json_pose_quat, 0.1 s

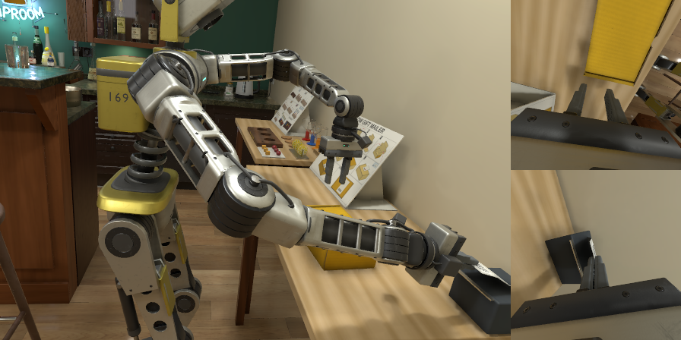R 687 -323 123, 94 24 -25, 25 3 97, 0. L 498 30 152, 0 0 -100, -98 -20 0, 34. Base. Camera 200 -931 480, 7 95 -32, 99 -4 11
{"right": {"position": [0.687, -0.323, 0.123], "rotation": [0.366, 0.496, 0.617, 0.490], "gripper": 0.000}, "left": {"position": [0.498, 0.030, 0.152], "rotation": [0.000, -0.774, 0.634, 0.000], "gripper": 0.034}, "base": [0.000, 0.000, 0.000]}

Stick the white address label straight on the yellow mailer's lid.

{"right": {"position": [0.649, -0.289, 0.137], "rotation": [0.365, 0.471, 0.618, 0.513]}, "left": {"position": [0.498, 0.031, 0.152]}}
